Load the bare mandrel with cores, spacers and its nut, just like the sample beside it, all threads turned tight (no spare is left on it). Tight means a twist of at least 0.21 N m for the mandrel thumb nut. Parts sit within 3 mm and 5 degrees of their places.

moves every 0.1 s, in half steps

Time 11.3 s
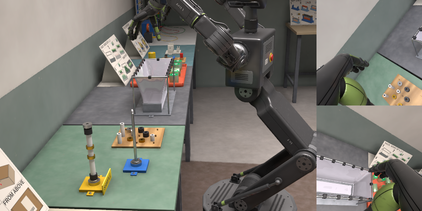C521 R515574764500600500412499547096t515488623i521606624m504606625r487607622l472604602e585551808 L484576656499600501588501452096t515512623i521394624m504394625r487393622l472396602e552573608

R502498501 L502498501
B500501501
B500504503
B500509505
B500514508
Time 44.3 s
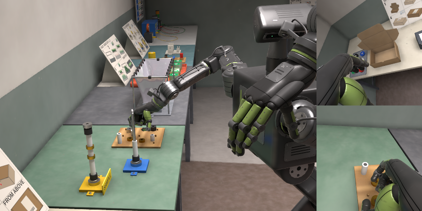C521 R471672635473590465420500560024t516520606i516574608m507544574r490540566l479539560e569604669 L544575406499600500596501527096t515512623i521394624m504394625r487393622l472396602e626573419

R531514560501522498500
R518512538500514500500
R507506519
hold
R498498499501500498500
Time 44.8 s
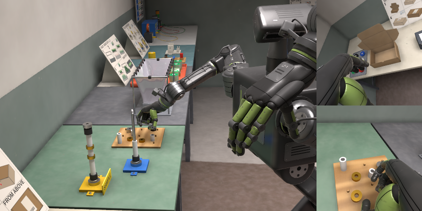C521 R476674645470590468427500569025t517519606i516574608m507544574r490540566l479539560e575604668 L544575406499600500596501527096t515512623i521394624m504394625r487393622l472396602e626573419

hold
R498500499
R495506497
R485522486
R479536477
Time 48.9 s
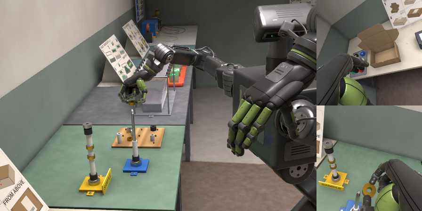C521 R470626592490590458403500524013t517527607i517565609m507545563r490543556l478542551e543605665 L544575406499600500596501527096t515512623i521394624m504394625r487393622l472396602e626573419

R499500476
hold
R500498500
hold
R498500499
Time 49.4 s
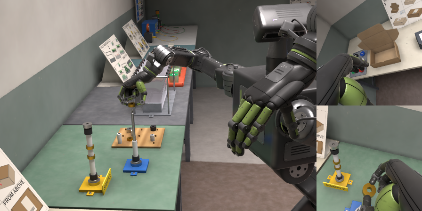C521 R470626589490590458403500524013t517527607i517565609m507545563r490543556l478542551e540606664 L544575406499600500596501527096t515512623i521394624m504394625r487393622l472396602e626573419

R497508501
R499516502
R499520502
R500524500
R500528500
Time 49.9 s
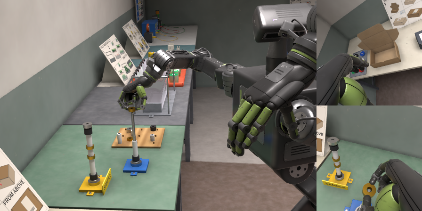C521 R469632588490590458403500524013t517527607i517565609m507545563r490543556l478542551e541606665 L544575406499600500596501527096t515512623i521394624m504394625r487393622l472396602e626573419

R499532502
R499546502
R500562500
R499580502
R499592502
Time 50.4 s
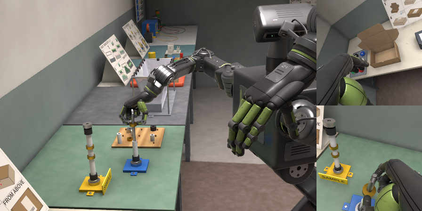C521 R469646588490590458403500524013t517527607i517564608m507545563r490543556l478542551e543606665 L544575406499600500596501527096t515512623i521394624m504394625r487393622l472396602e626573419

R501584503
R502568501
R499546502
R499526502
hold
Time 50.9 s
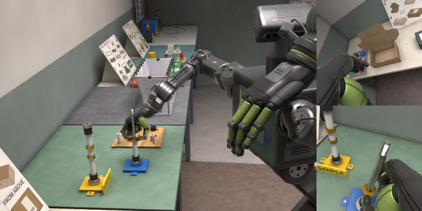C521 R469662588490590457403500524013t517527607i517564608m507545563r490543556l478542551e542607665 L544575406499600500596501527096t515512623i521394624m504394625r487393622l472396602e626573419

R502502501
hold
hold
Rt501509497i502489495
Rt501505502i500494504m500500501
Rt501494513i498512516m500499504r500499502l500500501
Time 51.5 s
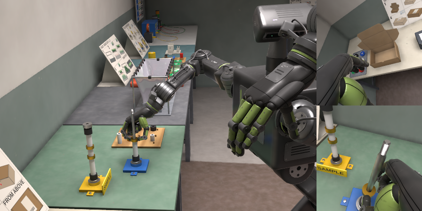C521 R469662588490590457403500524013t518527608i517564609m507545563r490543556l478542551e542607665 L544575406499600500596501527096t515512623i521394624m504394625r487393622l472396602e626573419

Rt499475517i496533516m500499506r500500504l500500502
Rt496466513i498539508m500501507r500498507l501499504
Rt498470504i501526500m500500506r500499504l501498505
Rt499483498m500500505r500499503
Rt500493498i501503499m500499504r500500502
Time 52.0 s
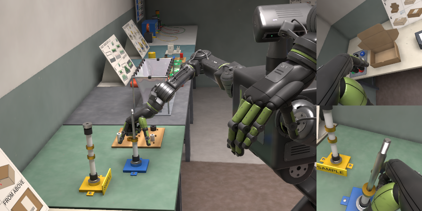C521 R470662588490590457403500524069t516491624i515604624m507544572r490541562l479540556e542607665 L544575406499600500596501527096t515512623i521394624m504394625r487393622l472396602e626573419

Rl500500502
Rr500500502
R500498507t499507501i499492501r500499503l500499502
R504490524t500516501i500488501r500499502
R505482541t500515501i500490500
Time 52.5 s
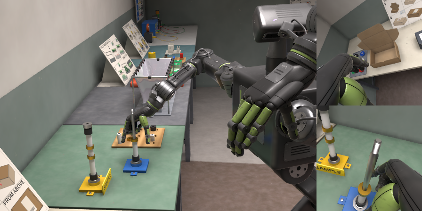C521 R470661591490590458403500524059t515496624i515595627m507544575r490540566l478539559e545606666 L544575406499600500596501527096t515512623i521394624m504394625r487393622l472396602e626573419

R502478549t500512500i500495499e547484511
R487478546t500512500i500493499e533492507
R456484531t500513500i500489500e497506501
R433488523500498500500t500512500i500489500
R433492531500496500500t500510500i500489500
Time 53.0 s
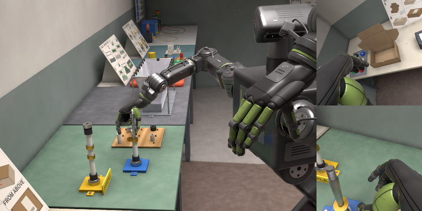C521 R461656602490590457403500523029t515517625i515579626m507544575r490540566l478539559e548605667 L544575406499600500596501527096t515512623i521394624m504394625r487393622l472396602e626573419

R449492550500496500500t500501500i500495500
R478492576500494500500t500504499i500493499m500500499r500500499
R501490595499490502500t500503500i500495500m499500500r500499500
R514490604501490503500r500500501
R520494603502490501500t500501500r500500501
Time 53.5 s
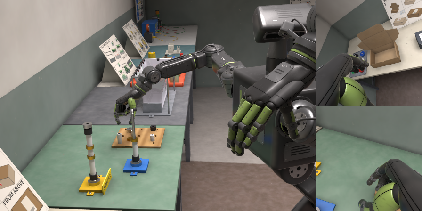C521 R458654625493590457401500515020t515523624i515571626m506543574r490540566l478539559e555602668 L544575406499600500596501527096t515512623i521394624m504394625r487393622l472396602e626573419

R521496601500488500500t500510498i501489498m500500498r500501498l501500499e544494505
R518498602500488500500t500501500i500499500m501500500r500500499l501500500e536506504
R515510600500490500500
R510526596m500500501r500500501l500500501
R502544589500496500500
